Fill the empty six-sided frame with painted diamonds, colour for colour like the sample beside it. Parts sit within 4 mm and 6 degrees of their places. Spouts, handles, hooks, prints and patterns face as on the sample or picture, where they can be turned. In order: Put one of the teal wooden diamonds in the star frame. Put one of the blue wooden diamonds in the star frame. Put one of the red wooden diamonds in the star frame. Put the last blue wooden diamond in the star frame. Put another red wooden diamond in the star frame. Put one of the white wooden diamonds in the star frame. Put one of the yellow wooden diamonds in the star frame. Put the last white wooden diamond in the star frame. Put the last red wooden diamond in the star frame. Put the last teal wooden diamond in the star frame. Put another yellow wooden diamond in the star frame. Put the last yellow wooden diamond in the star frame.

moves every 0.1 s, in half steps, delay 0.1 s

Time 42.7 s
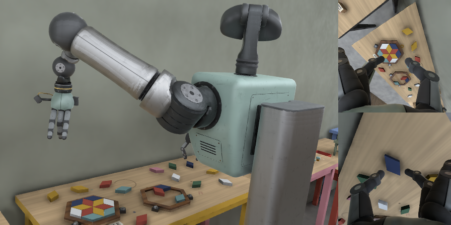C512 R548649678500600499600500493046t500467645i523603629m500531646r477602629e584547618 L413585537500600500485500599047t500534645i523397629m500469647r477397629e438498467

hold
hold
hold
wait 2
R501500494
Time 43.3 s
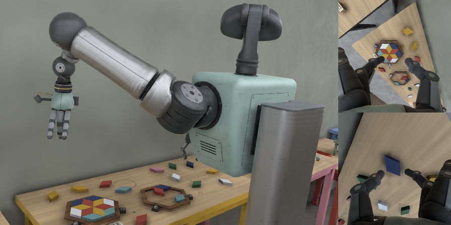C512 R548649678500600500600500493046t500467645i523603629m500531646r477602629e584547618 L413585537500600500485500599047t500534645i523397629m500469647r477397629e438498467

hold
R503500494
hold
hold
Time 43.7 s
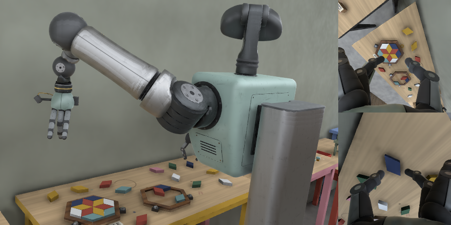C512 R548649678500600500600500493046t500467645i523603629m500531646r477602629e584546619 L413585537500600500485500599047t500534645i523397629m500469647r477397629e438498467

R498516498t500501500m500499500
R496530500t500503500m500497500r500500501
R498534498t500506499i500497503m500492499r500497503
R500526498t500502500i500499500m500498500r500501500
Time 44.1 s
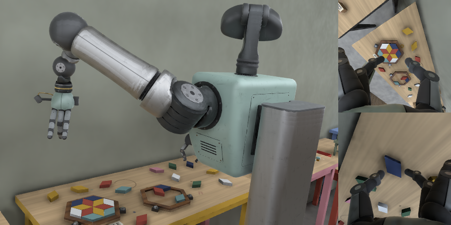C512 R547653678500600500600500493043t500469645i523603629m500530646r477603629e580551617 L413585537500600500485500599047t500534645i523397629m500469647r477397629e438498467

R502514496t500504500i500500499m500497500
Rt500501500i500502499r500501499
Rt500505499i500498502m500493499r500497503
R502498496t500506499i500496504m500491498r500494505
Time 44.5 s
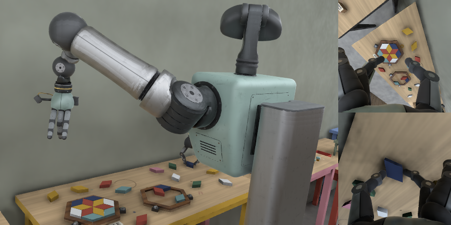C512 R547655678500600500600500493037t500472645i523602629m500526646r477602629e580552617 L413585537500600500485500599047t500534645i523397629m500469647r477397629e438498467

R500480496i500494505r500494505
R499462490t500507499i500494505m500491498r500494505
R489446471500504500500i500494505r500494505
R478444445500510498500i500493505r500493505
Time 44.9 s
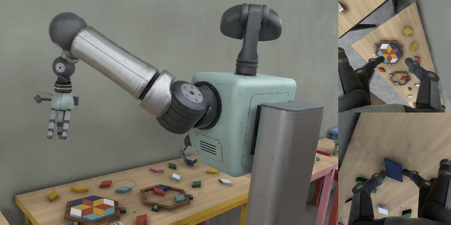C512 R546650677500600500600500492034t500473645i523596635m500525646r477596635e585546619 L413585537500600500485500599047t500534645i523397629m500469647r477397629e438498467

R466458424500514500500i500493505r500494504
R458482409500516500500
R453496404500518500500i500494503r500496503
R451500404498518500500i500496502r500495503
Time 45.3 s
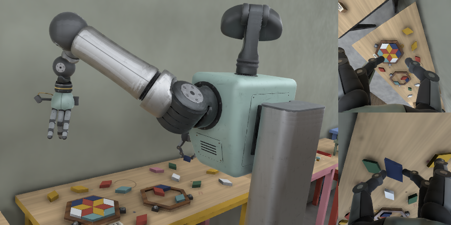C512 R538642660500600501598500481034t500473645i523589640m500525646r477589640e594540620 L413585537500600500485500599047t500534645i523397629m500469647r477397629e438498468

R452502406498520500500i500496502r500496502
R453502404500522500500i500495503r500499500
R455502402500524500500r500499501
R455500404498524502500r500497502e472502497
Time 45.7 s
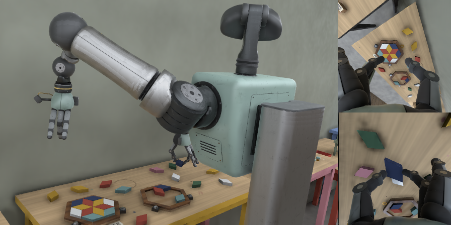C512 R527642640500600501594500466034t500473645i523583643m500525646r477585642e592542620 L413585537500600500485500599047t500534645i523397629m500469647r477397629e438498468

R454500406498526502500r500497501
R454502406500526500500r500502499
R452502406500524500500r500501499
R452502406498522500500r500499500e441492487
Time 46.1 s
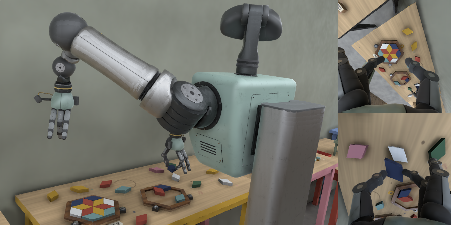C512 R517642619500600500586500448034t500473645i523581645m500525646r477585642e584544619 L413585537500600500485500599047t500534645i523397629m500469647r477397629e438498468

R454500406498522500500i500500499r500500499e435488485
R454500406500522500500r500498501e438498481
R455502404500520502500r500496502e430492478
R456504406500518502500i500498501e427492473
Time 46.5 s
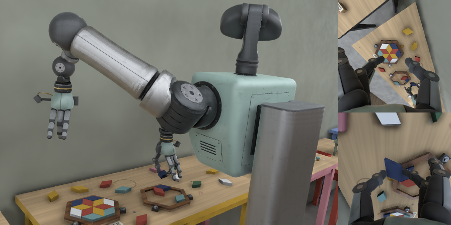C512 R507642598500600500576500435034t500473645i523580644m500525646r477583643e570542615 L413585537500600500485500599047t500534645i523397629m500469647r477397629e438498468

R458506413500516500500
R464512425500512500500
R476520449500508500500
R487524470
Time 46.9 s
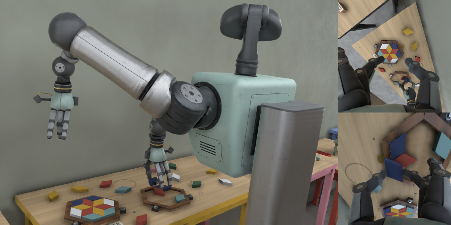C512 R498644580500600500569500427034t500473645i523578645m500525646r477579645e558545608 L413585537500600500485500599047t500534645i523397629m500469647r477397629e438498468

R497518488498502502500
R502510496
R504504500
hold
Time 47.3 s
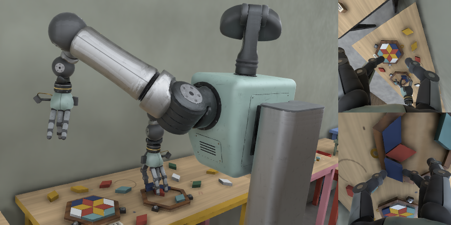C512 R496647578500600499567500426034t500473645i523578645m500525646r477579645e557547608 L413585537500600500485500599047t500534645i523397629m500469647r477397629e438498468

hold
hold
hold
hold
